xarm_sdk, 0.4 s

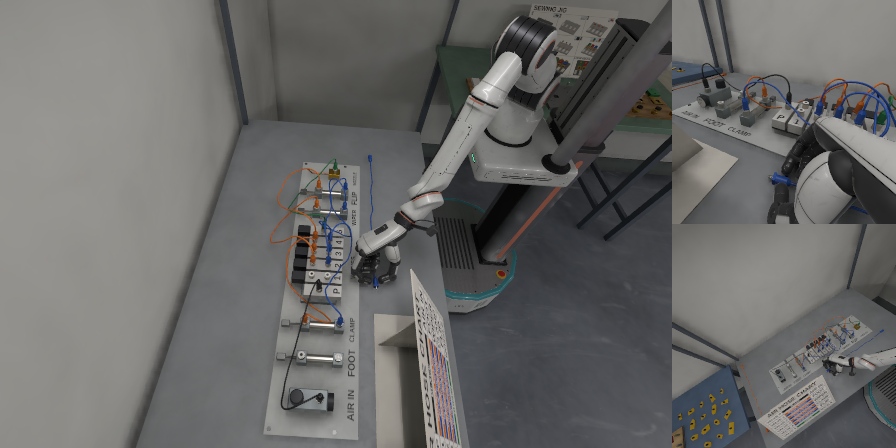R 522 546 0, -5 53 -84, 99 12 1, 6, tips 24 45 155, 25 84 157, 9 62 105, -14 57 93, -30 55 84. Base. Camera 667 1008 903, -2 -60 -80, -100 -4 6
arm.set_servo_cartesian([521.7, 545.8, 0.0, 179.1, -32.3, 97.4])
arm.set_gripper_position(39)
arm.move_thumb(24.5, 45.2, 154.6)
arm.move_index(25.4, 83.7, 156.6)
arm.move_middle(9.3, 62.0, 104.9)
arm.move_ring(-14.0, 56.6, 93.1)
arm.move_little(-30.2, 55.1, 84.2)
base.move(0.0, 0.0, 0.0)

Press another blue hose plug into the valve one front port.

arm.set_servo_cartesian([520.8, 545.6, -2.9, 179.8, -32.9, 97.1])
arm.set_gripper_position(0)
arm.move_thumb(24.4, 51.4, 154.7)
arm.move_index(26.2, 75.7, 156.7)
arm.move_middle(9.2, 62.1, 105.1)
arm.move_ring(-14.1, 57.4, 93.4)
arm.move_little(-29.9, 55.0, 84.3)
base.move(0.2, 0.2, 0.0)
